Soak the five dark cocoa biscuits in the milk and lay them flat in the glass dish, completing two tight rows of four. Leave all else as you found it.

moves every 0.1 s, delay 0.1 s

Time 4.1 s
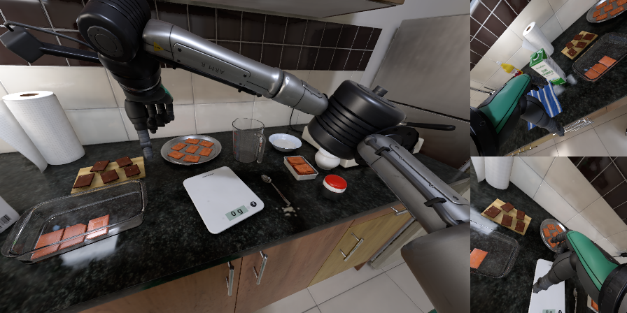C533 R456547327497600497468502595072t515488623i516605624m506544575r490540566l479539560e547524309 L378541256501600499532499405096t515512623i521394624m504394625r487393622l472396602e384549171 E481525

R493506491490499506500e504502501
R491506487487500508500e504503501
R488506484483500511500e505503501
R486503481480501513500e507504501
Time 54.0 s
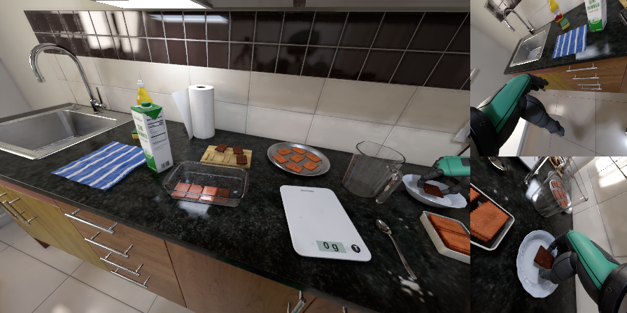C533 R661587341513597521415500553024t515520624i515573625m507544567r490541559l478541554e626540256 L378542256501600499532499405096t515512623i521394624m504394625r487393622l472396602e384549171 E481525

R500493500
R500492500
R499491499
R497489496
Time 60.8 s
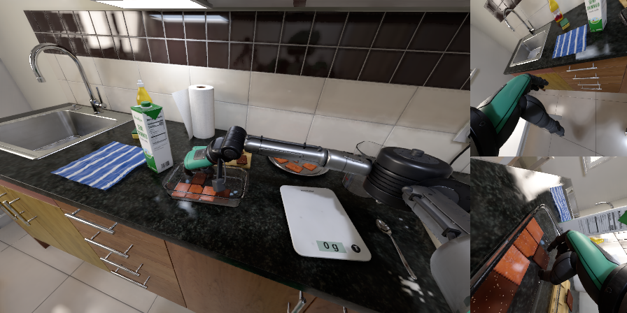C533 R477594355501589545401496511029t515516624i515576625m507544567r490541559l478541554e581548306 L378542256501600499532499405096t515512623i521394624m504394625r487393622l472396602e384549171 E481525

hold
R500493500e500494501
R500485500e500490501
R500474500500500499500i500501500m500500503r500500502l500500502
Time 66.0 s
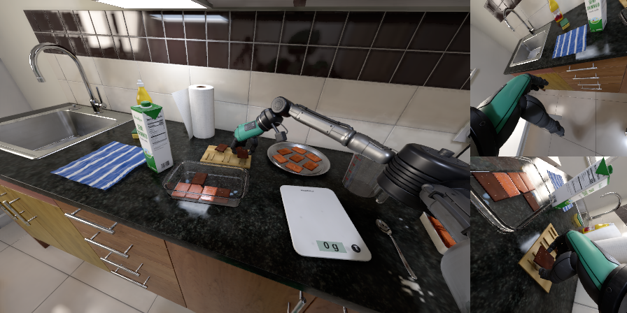C533 R513586381499596529400500497024t515519624i515572625m507544567r490541560l479540554e586546304 L378541256501600499532499405096t515512623i521394624m504394625r487393622l472396602e384549171 E481525

hold
R504494496
R509489491500501500500
R521485481500502500500
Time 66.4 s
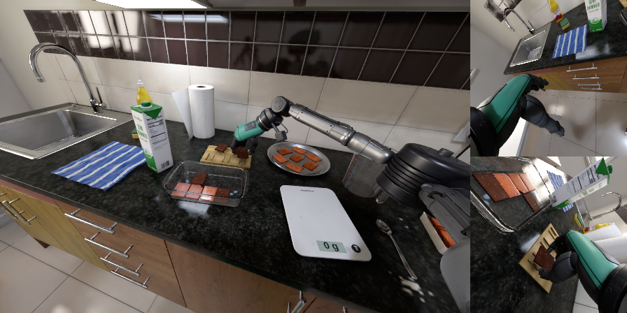C533 R514585380499596528400500497024t515519624i515572625m507544567r490541560l479540554e588545303 L378541256501600499532499405096t515512623i521394624m504394625r487393622l472396602e385549171 E481525

R531486471500503500500e539493476
R539488464500503500500e545491469
R541490461500503500500
R542492460499503500500
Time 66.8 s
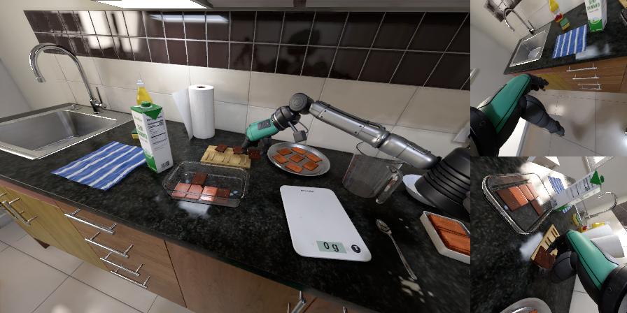C533 R527579368501596529400500501024t515519624i515572625m507544567r490541560l479540554e605542291 L378541256501600499532499405096t515512623i521394624m504394625r487393622l472396602e384549171 E481525

R542494460499504500500
R542495460499503500500
R543495460499503500500
R543495461499503500500
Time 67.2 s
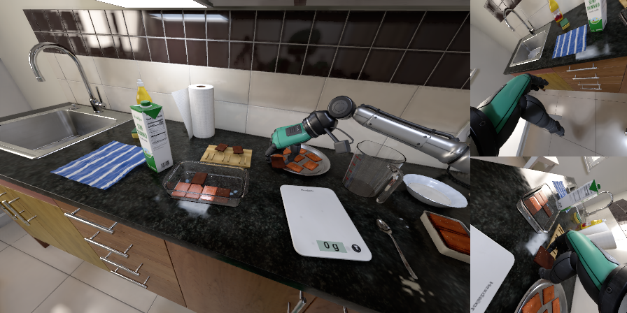C533 R545576352502596529400500506024t515519624i515572625m507544567r490541560l479540554e620540271 L378541256501600499532499405096t515512623i521394624m504394625r487393622l472396602e384549171 E481525

R544495461499503499500
R544495462499503499500
R544495463499503500500
R545495464499503500500e507496444
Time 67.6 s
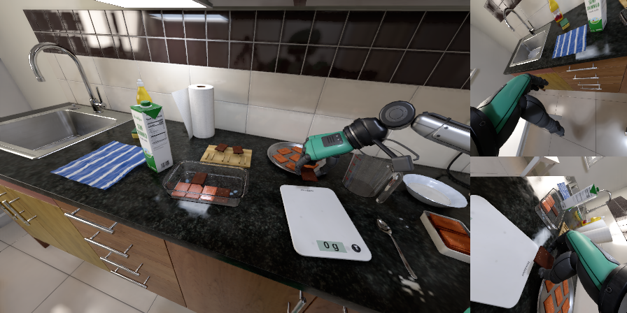C533 R563574336503596529401500511024t515519624i515572625m507544567r490541560l479540554e627535248 L378541256501600499532499405096t515512623i521394624m504394625r487393622l472396602e384549171 E481525

R547496465499503500500e503501445
R548496466499503500500
R549496468499504499500
R551496472499504499500
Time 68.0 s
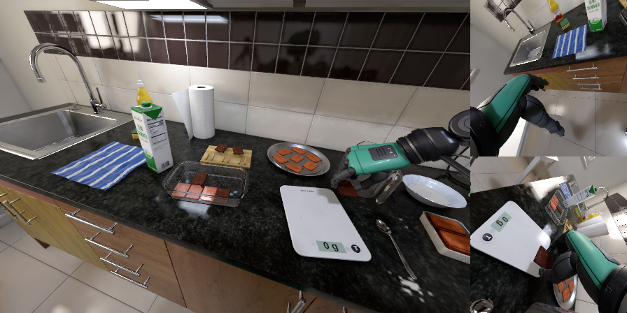C533 R579573323504596529401500515024t515519624i515572625m507544567r490541560l479540554e628536231 L378542256501600499532499405096t515512623i521394624m504394625r487393622l472396602e384549171 E481525

R553496476500504500500
R556497482500505500500
R558499487499506499500
R558500496499507499500
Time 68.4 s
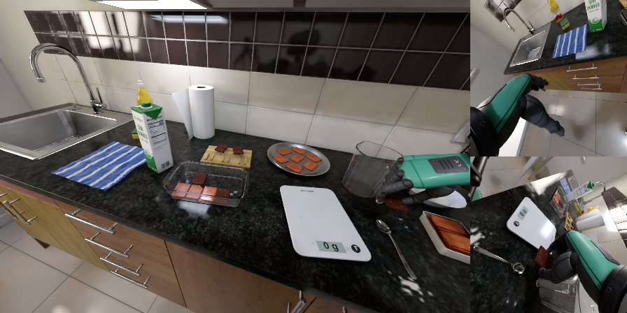C533 R604571312506596529402500522024t515519624i515572625m507544567r490541560l479540554e625537214 L378542256501600499532499405096t515512623i521394624m504394625r487393622l472396602e384549171 E481525

R557502504499507499500
R556504513500508500500
R554506519500508500500
R551508526500508499500
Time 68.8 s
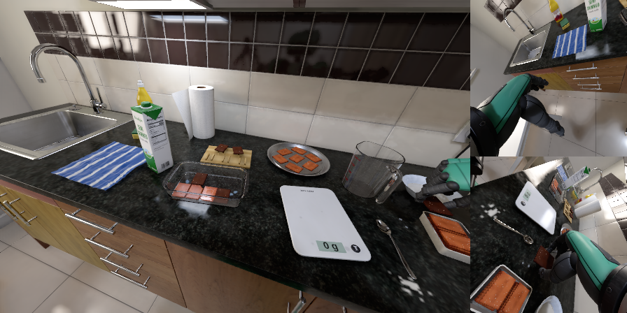C533 R627572314508596527405499532024t515519624i515572625m507544567r490541560l479540554e626537219 L378542256501600500532499405096t515512623i521394624m504394625r487393622l472396602e384549171 E481525

R548510532500509499500
R546511536500509499500
R543511538500509499500
R539512539500509499500
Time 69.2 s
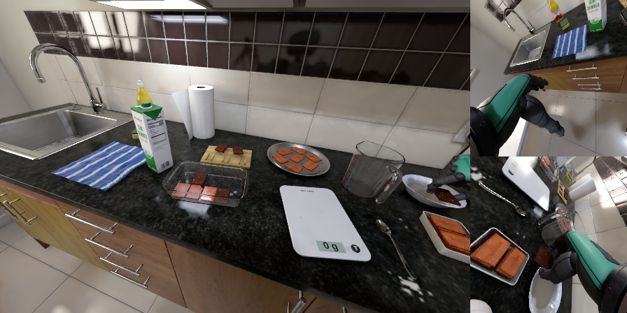C533 R647576327511596526410499543024t515519624i515572625m507544567r490541560l479540554e628537236 L378542256501600500532499405096t515512623i521394624m504394625r487393622l472396602e384549171 E481525

R535512537500508499500
R526509529500506498500
R516506519500504498500
R508502510
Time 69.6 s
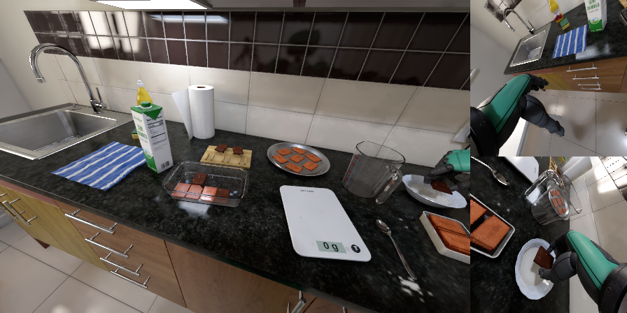C533 R659581339514596524414500551024t515519624i515572625m507544567r490541560l479540554e626538253 L378542256501600499532499405096t515512623i521394624m504394625r487393622l472396602e384549171 E481525

R502500503501501499500
hold
R500500500
hold
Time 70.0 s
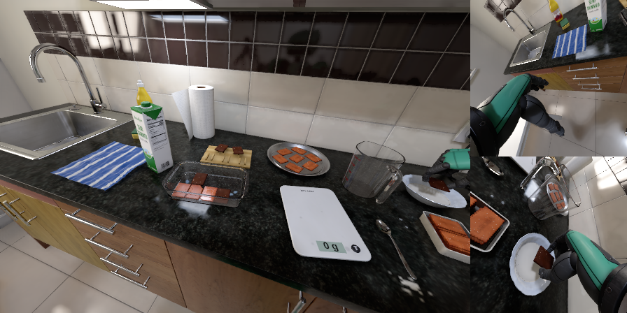C533 R661581341515596524415500553024t515519624i515572625m507544567r490541560l479540554e626538254 L378542256501600500532499405096t515512623i521394624m504394625r487393622l472396602e384549171 E481525

hold
hold
hold
R500504500
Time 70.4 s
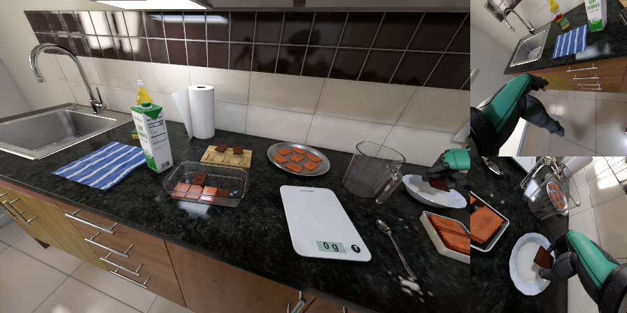C533 R661581341516596524415500553024t515519624i515572625m507544567r490541560l479540554e626538254 L378542256501600499532499405096t515512623i521394624m504394625r487393622l472396602e384549171 E481525

R500509500
R500517500
R500522499500501501500
R500521499
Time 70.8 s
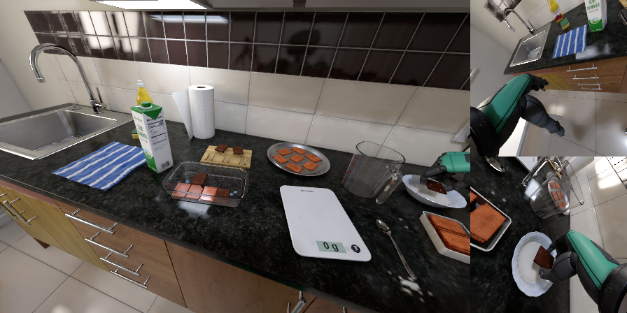C533 R661586341516596524415500553024t515519624i515572625m507544567r490541560l479540554e626539254 L378542256501600499532499405096t515512623i521394624m504394625r487393622l472396602e384549171 E481525

R501517500
R500512500
R500509500
R500505499
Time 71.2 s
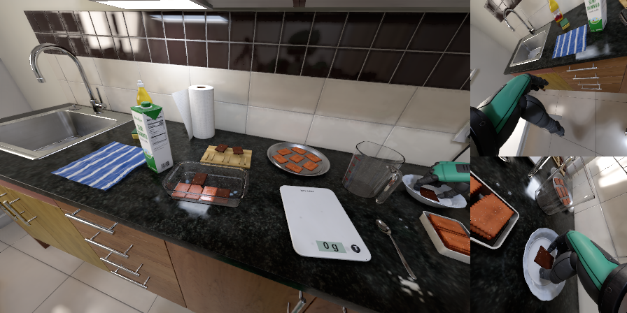C533 R661593341515596524415500553024t515519624i515572625m507544567r490541560l479540554e626539254 L378542256501600499532499405096t515512623i521394624m504394625r487393622l472396602e384549171 E481525

R500502500
hold
hold
hold
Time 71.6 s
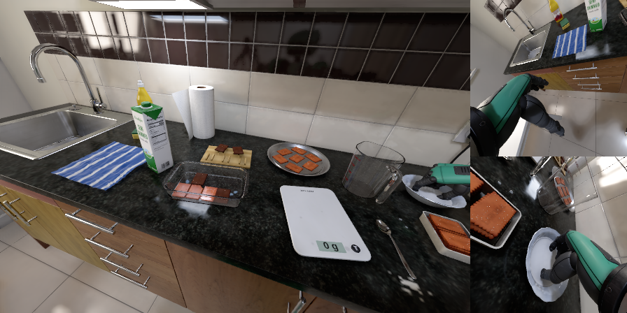C533 R661594341515596524415500553024t514519624i515572625m507544567r490541560l479540554e627540254 L378542256501600500532499405096t515512623i521394624m504394625r487393622l472396602e385549171 E481525

hold
hold
hold
hold
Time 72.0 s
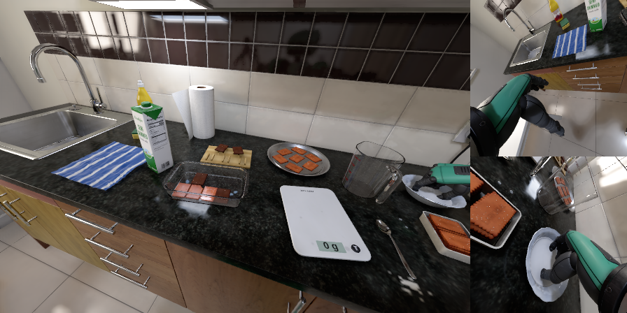C533 R661594341515596524415500553024t514519624i515572625m507544567r490541560l479540554e627540254 L378542256501600500532499405096t515512623i521394624m504394625r487393622l472396602e385549171 E481525

hold
hold
hold
hold
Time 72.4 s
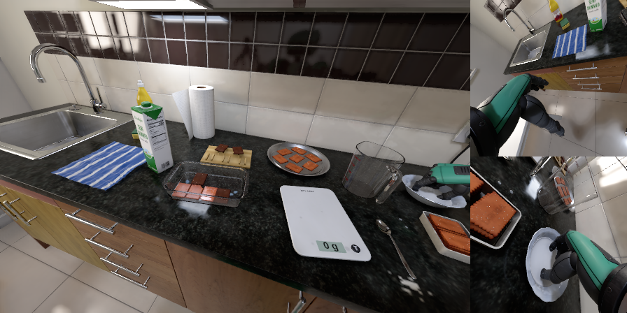C533 R661594341515596524415500553024t514519624i515572625m507544567r490541560l479540554e627540254 L378542256501600500532499405096t515512623i521394624m504394625r487393622l472396602e385549171 E481525

hold
hold
hold
hold
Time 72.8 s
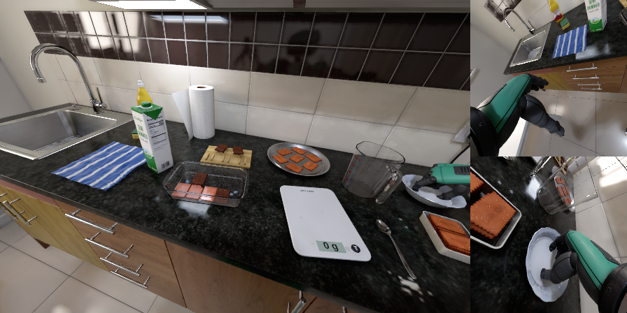C533 R661594341515596524415500553024t514519624i515572625m507544567r490541560l479540554e627540254 L378542256501600500532499405096t515512623i521394624m504394625r487393622l472396602e385549171 E481525

hold
hold
hold
hold
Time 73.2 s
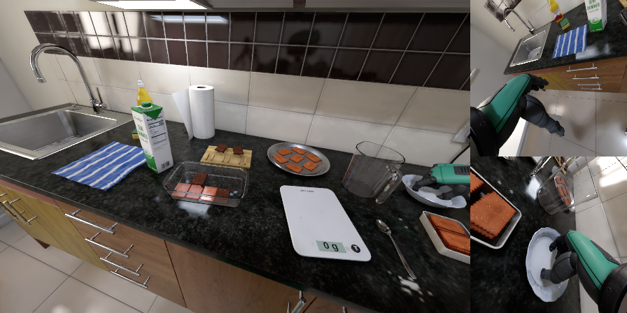C533 R661594341515596524415500553024t514519624i515572625m507544567r490541560l479540554e627540254 L378542256501600500532499405096t515512623i521394624m504394625r487393622l472396602e385549171 E481525

hold
hold
hold
hold
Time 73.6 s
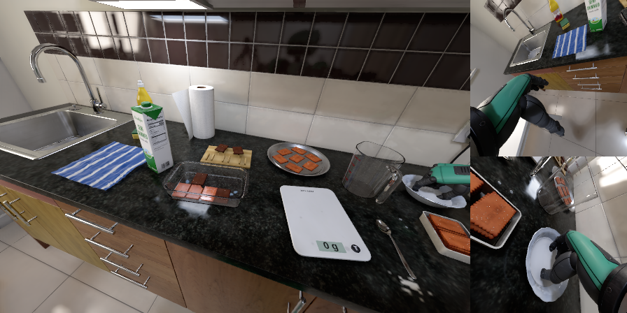C533 R661594341515596524415500553024t514519624i515572625m507544567r490541560l479540554e627540254 L378542256501600500532499405096t515512623i521394624m504394625r487393622l472396602e385549171 E481525

hold
hold
hold
hold
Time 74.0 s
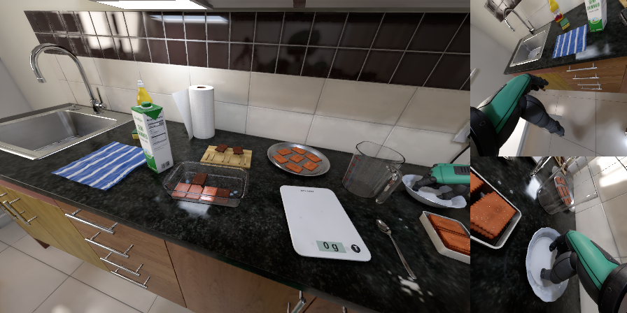C533 R661594341515596524415500553024t514519624i515572625m507544567r490541560l479540554e627540254 L378542256501600500532499405096t515512623i521394624m504394625r487393622l472396602e385549171 E481525

hold
hold
hold
hold
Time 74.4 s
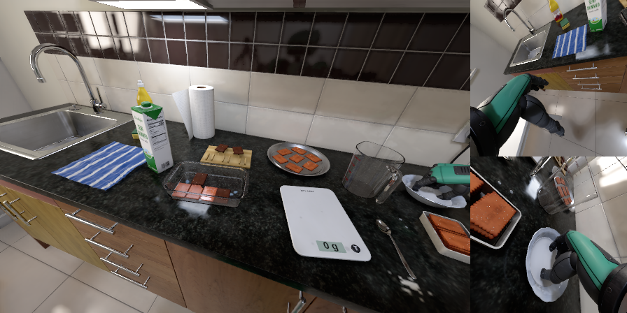C533 R661594341515596524415500553024t514519624i515572625m507544567r490541560l479540554e627540254 L378542256501600500532499405096t515512623i521394624m504394625r487393622l472396602e385549171 E481525

hold
R500498500
R500496500
R500494501
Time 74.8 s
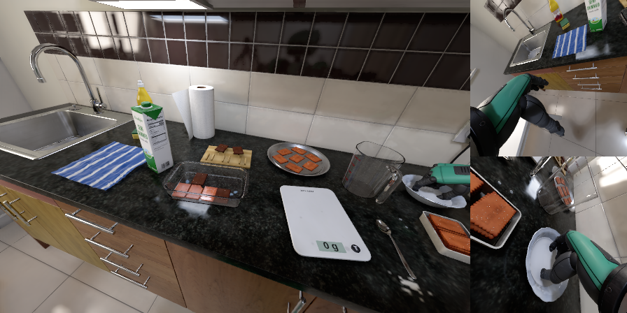C533 R661593341515596524415500553024t515519624i515572625m507544567r490541560l479540554e627539254 L378542256501600499532499405096t515512623i521394624m504394625r487393622l472396602e384549171 E481525

R500494500
R500494500
R500493500
R500493500
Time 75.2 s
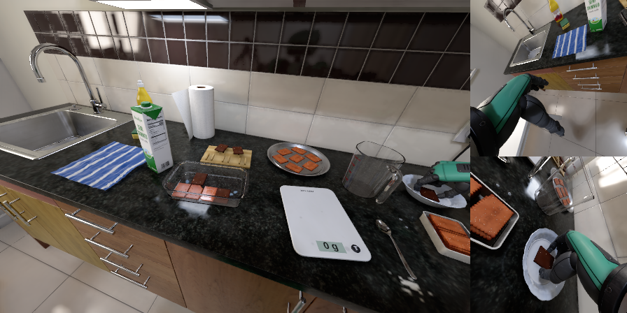C533 R661591341515596524415500553024t515519624i515572625m507544567r490541560l479540554e626539254 L378542256501600499532499405096t515512623i521394624m504394625r487393622l472396602e384549171 E481525

R500493500
R500494500
R500493500
R500493500
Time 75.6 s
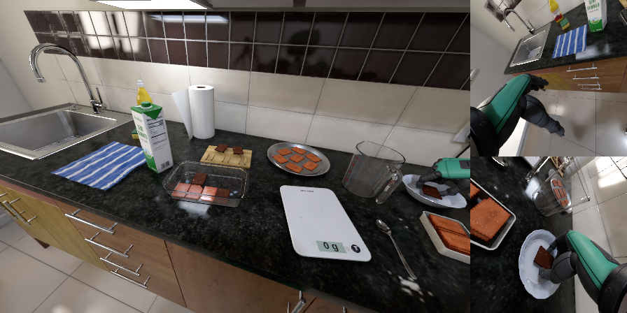C533 R661588341515596524415500553024t515519624i515572625m507544567r490541560l479540554e626539254 L378542256501600499532499405096t515512623i521394624m504394625r487393622l472396602e384549171 E481525

R500494500
R500494500
R500494500
R500493500
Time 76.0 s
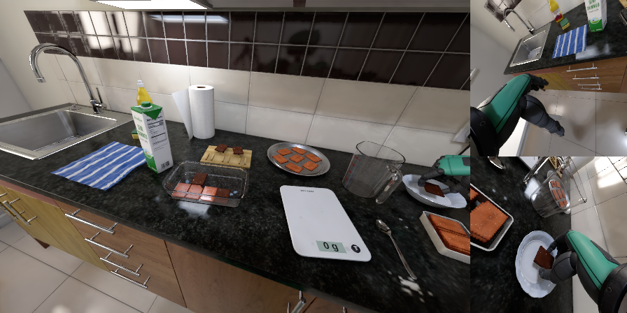C533 R661586341515596524415500553024t515519624i515572625m507544567r490541560l479540554e626539254 L378542256501600499532499405096t515512623i521394624m504394625r487393622l472396602e384549171 E481525

R500493499
R499492498
R497490496500499499500
R488485487500496499500
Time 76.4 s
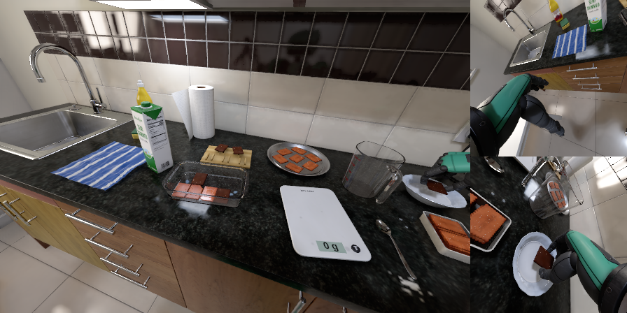C533 R661583341515596524415500553024t515519624i515572625m507544567r490541560l479540554e627538253 L378542256501600499532499405096t515512623i521394624m504394625r487393622l472396602e384549171 E481525

R479481476501493500500
R470481467501491501500e503500455
R462484463501490501500e501502452
R456488463501489500500
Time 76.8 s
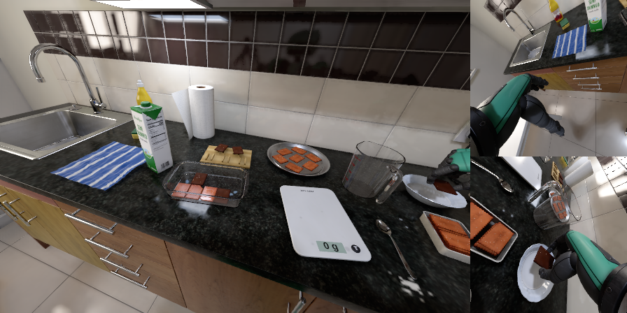C533 R651575331513595527410500545024t515519624i515572625m507544567r490541560l479540554e628538236 L378542256501600499532499405096t515512623i521394624m504394625r487393622l472396602e384549171 E481525

R453490466501489500500
R450493470501489501500
R448494474501489502500
R446496478500490502500
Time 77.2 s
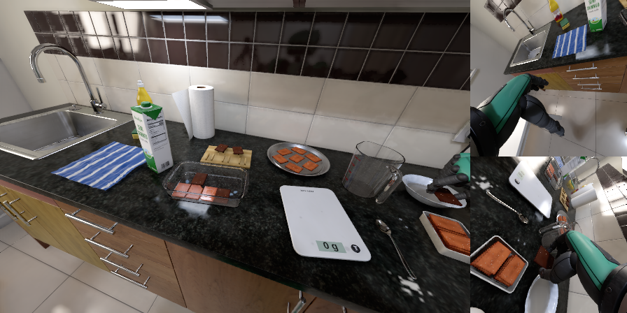C533 R634572319510595530405500532024t515519624i515572625m507544567r490541560l479540554e627538223 L378542256501600499532499405096t515512623i521394624m504394625r487393622l472396602e384549171 E481525

R445497483500491501500
R443498488501492501500
R442499493501493501500
R441500498501494502500
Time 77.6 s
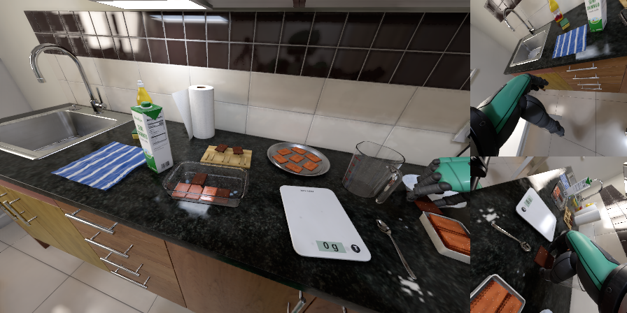C533 R609571311505594533402499519024t515519624i515572625m507544567r490541560l479540554e624539213 L378542256501600499532499405096t515512623i521394624m504394625r487393622l472396602e384549171 E481525

R441501503501495502500
R442501507502495502500
R443502510502496501500
R443502513501497501500
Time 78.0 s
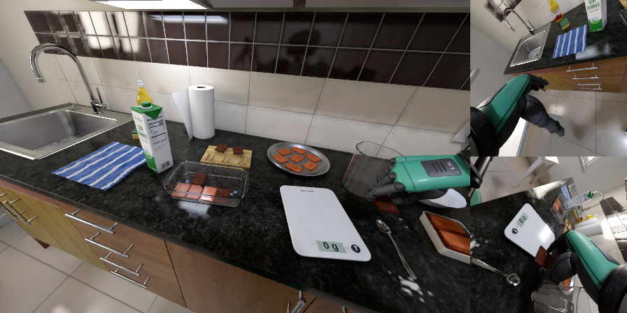C533 R585571313502594535401498512024t515519624i515572625m507544567r490541560l479540554e626538218 L378542256501600499532499405096t515512623i521394624m504394625r487393622l472396602e384549171 E481525

R444503516501498502500
R445503519
R446504520501499501500
R446504521502499501500
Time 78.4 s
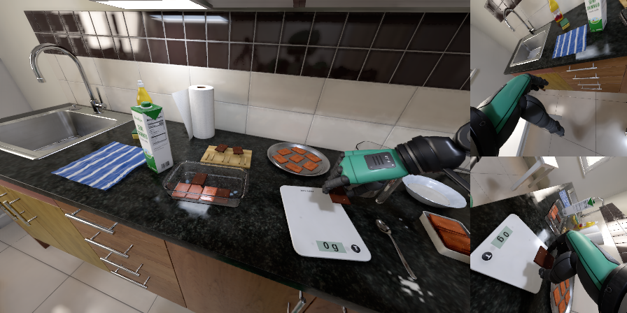C533 R562572320501593536401497510024t515519624i515572625m507544567r490541560l479540554e628535235 L378542256501600499532499405096t515512623i521394624m504394625r487393622l472396602e384549171 E481525

R446504523
R446504524
R447504525501500502500
R447505525
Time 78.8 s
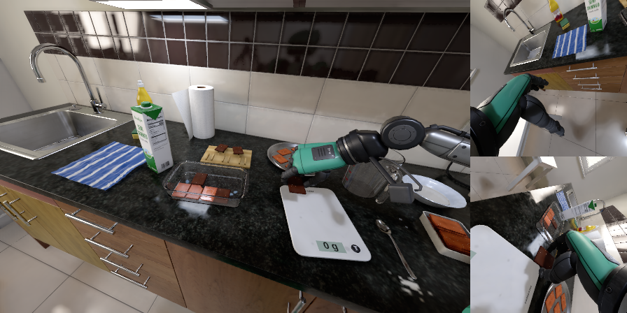C533 R540574330501593537400497509024t515519624i515572625m507544567r490541560l479540554e625537260 L378542256501600500532499405096t515512623i521394624m504394625r487393622l472396602e384549171 E481525

R448505525502500501500
R448505525
R448505525e466510551
R447506525501501501500
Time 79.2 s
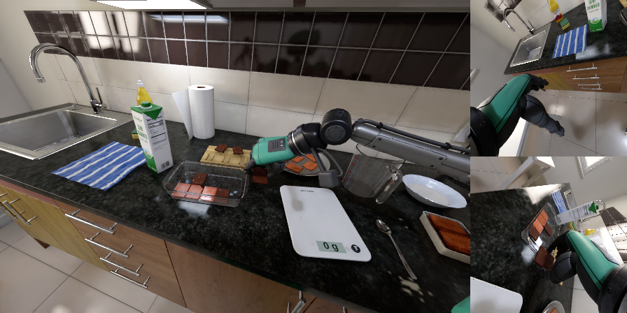C533 R518577340500592538401496509024t515519624i515572625m507544567r490541560l479540554e613543283 L378542256501600499532499405096t515512623i521394624m504394625r487393622l472396602e384549171 E481525

R447506524502501501500
R449506522
R453506519
R464504515
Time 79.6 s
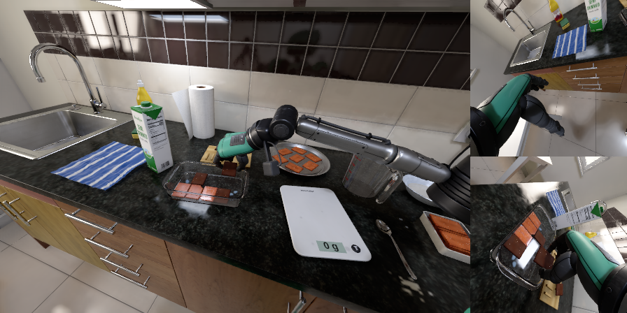C533 R497579349500592539401495510024t515519624i515572625m507544567r490541560l479540554e596546298 L378542256501600499532499405096t515512623i521394624m504394625r487393622l472396602e384549171 E481525

R476503510
R489501505501500501500
hold
hold
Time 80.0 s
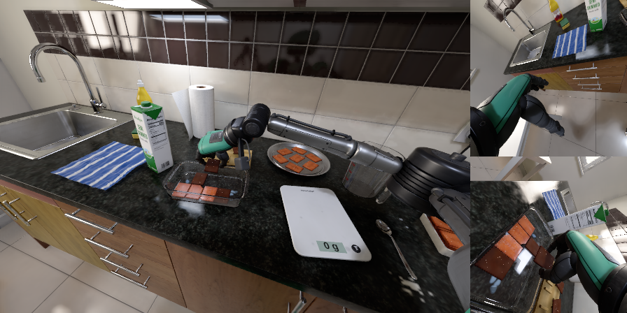C533 R488580353499592540401495510024t515519624i515572625m507544567r490541560l479540554e590547302 L378542256501600499532499405096t515512623i521394624m504394625r487393622l472396602e385549171 E481525

hold
hold
hold
R500500500
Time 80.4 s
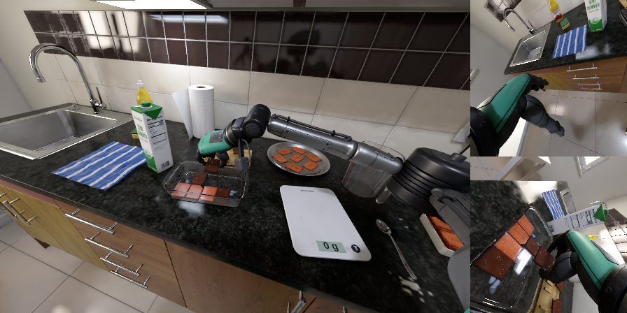C533 R488580353499592540401494510024t515519624i515572625m507544567r490541560l479540554e590547302 L378542256501600499532499405096t515512623i521394624m504394625r487393622l472396602e384549171 E481525

hold
hold
R501505499502500500500
R502511499504501501500
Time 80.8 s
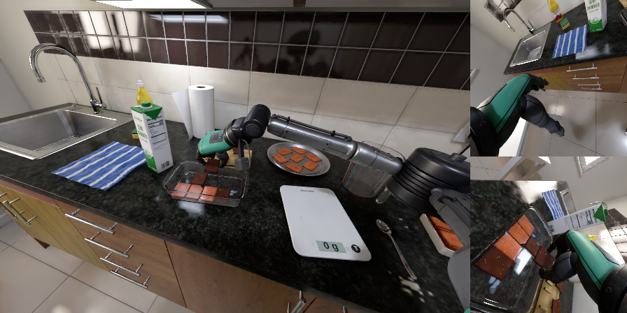C533 R488580353499591540401494510024t515519624i515572625m507544567r490541560l479540554e590547302 L378542256501600499532499405096t515512623i521394624m504394625r487393622l472396602e384549171 E481525

R503519499507501502500e509505494
R502523498509502502500
R501522497507501502500
R500517498504501502500
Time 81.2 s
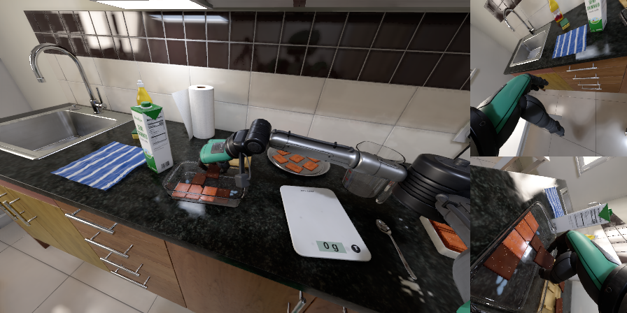C533 R489587353498587548401492511024t515519624i515572625m507544567r490541560l479540554e593549300 L378542256501600500532499405096t515512623i521394624m504394625r487393622l472396602e384549171 E481525

R500512500502500501500
R500509500l500501499
Rt500502500i500499500l500500499
Rt500499500i500501500l500500501
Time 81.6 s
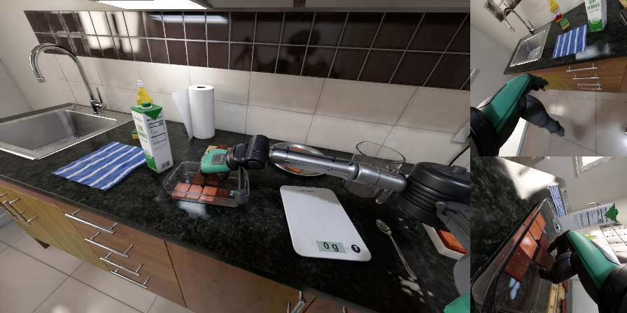C533 R489593353497585552401490511024t515519624i515572625m507544567r490541559l479540554e594552299 L378542256501600499532499405096t515512623i521394624m504394625r487393622l472396602e384549171 E481525

Rt500499500i500501500l500499501
Rt500498500i500502500
Rt500497500i500502500
Ri500502500
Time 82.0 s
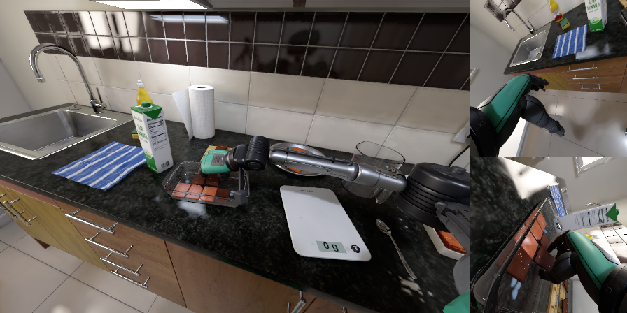C533 R489593353497585552401490511027t514517624i515574625m507544567r490541559l478540554e594552299 L378542256501600499532499405096t515512623i521394624m504394625r487393622l472396602e384549171 E481525

Rt500499500i500502500m500500503r500500502l500500502
Ri500502500m500500505r500498503l500500503
R500500500m500500506r500498503
Rr500499503
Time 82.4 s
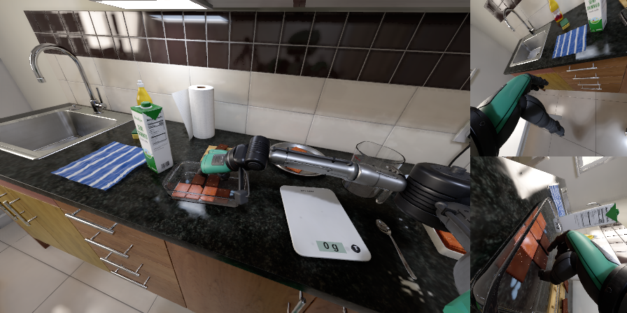C533 R489593353497585552401490511030t514515624i515577625m507543570r491540562l478540557e594552299 L378542256501600499532499405096t515512623i521394624m504394625r487393622l472396602e384549171 E481525

Rm500500503l500500502
Rr500500502
R496500500r500500502
R491500501r500501502l501500501
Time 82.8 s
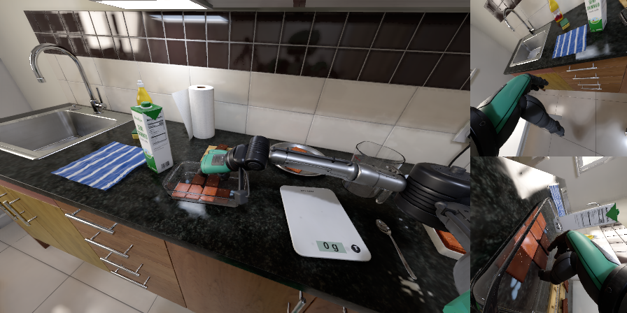C533 R489593353497585552401490511030t514516624i515577625m507543574r491539564l478539559e593552299 L378542256501600499532499405096t515512623i521394624m504394625r487393622l472396602e384549171 E481525

R487500502
R485499502t501500500
R484499502
R485500502
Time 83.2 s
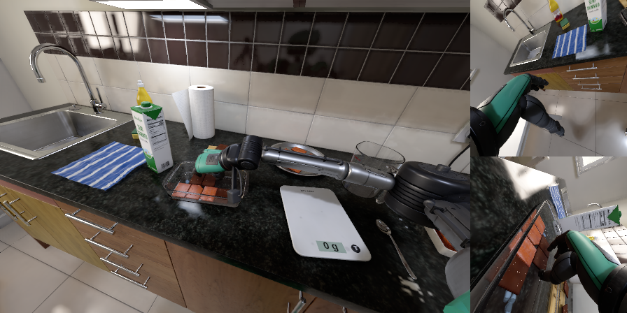C533 R483593354497585552401490511030t515515624i515577625m507543574r491540566l479540560e588553302 L378542256501600499532499405096t515512623i521394624m504394625r487393622l472396602e384549171 E481525

R487500502
R489500501
R493500501
hold
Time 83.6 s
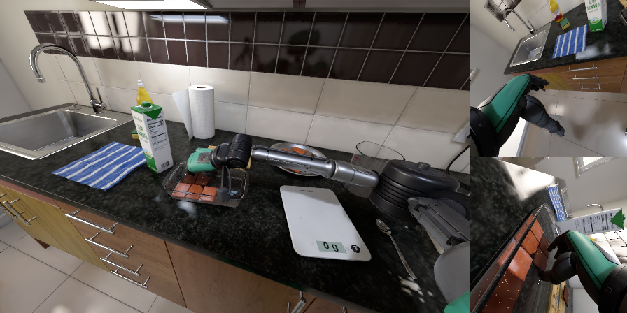C533 R478593354497585552401490511030t515515624i515577625m507543574r491540566l479540560e584554304 L378542256501600499532499405096t515512623i521394624m504394625r487393622l472396602e384549171 E481525

Rt501501500
hold
R500498499
R500492499500500499500
